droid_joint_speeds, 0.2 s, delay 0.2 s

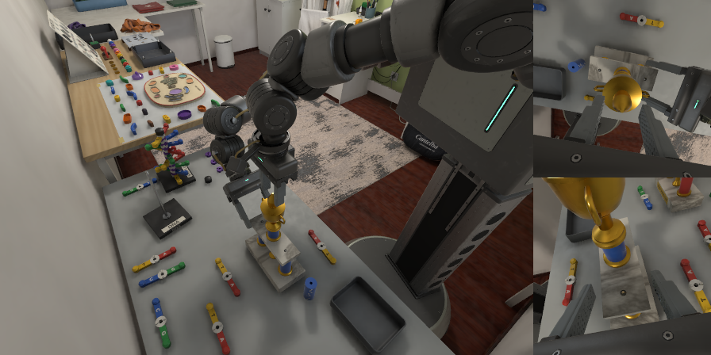R joints 70 18 -74 55 -71 28 18, 584 -54 147, -21 75 -63, 96 27 0, 70. L joints 122 -10 -135 78 -44 41 -163, 568 2 297, 0 0 -100, 24 -97 0, 44. Torso joints 757. Camera 687 383 727, -20 -69 -69, -95 30 -3

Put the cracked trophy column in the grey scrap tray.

[0.45, 0.24, -0.38, 0.11, 0.01, 0.47, 0.13, 0.37, 0.02, 0.57, 0.40, 0.65, -0.25, -0.55, 0.81, 0.60, 0.001]
